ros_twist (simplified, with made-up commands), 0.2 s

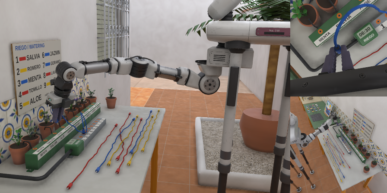R 816 446 206, 32 -9 -94, -26 -97 1, 13. Base. Camera 89 1435 592, 31 -92 -23, -95 -32 2

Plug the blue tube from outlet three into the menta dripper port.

twist: {linear: {x: 0.092, y: 0.043, z: -0.046}, angular: {x: -0.09, y: -0.44, z: 0.53}}
gripper: {position: 0.000}
cmd_vel: {linear: {x: 0.000, y: 0.000}, angular: {z: 0.00}}
